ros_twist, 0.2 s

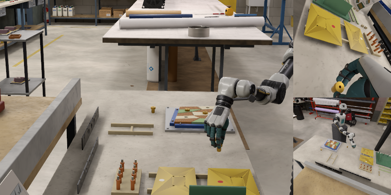R 757 -268 831, 0 0 -100, 100 0 0, 18, tips 15 30 124, 23 64 125, 6 62 126, -10 41 62, -21 40 56. Base. Camera 2320 410 1473, -81 -52 -27, -54 84 1

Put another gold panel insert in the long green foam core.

twist: {linear: {x: -0.133, y: -0.086, z: 0.107}, angular: {x: -0.02, y: 0.01, z: 0.51}}
gripper: {position: 0.004}
thumb: {thumb_x: 0.000, thumb_y: 0.000, thumb_z: 0.000}
index: {index_x: 0.000, index_y: 0.000, index_z: 0.000}
middle: {middle_x: 0.000, middle_y: 0.000, middle_z: 0.000}
ring: {ring_x: 0.000, ring_y: 0.000, ring_z: 0.000}
little: {little_x: 0.000, little_y: 0.000, little_z: 0.000}
cmd_vel: {linear: {x: 0.000, y: 0.000}, angular: {z: 0.00}}
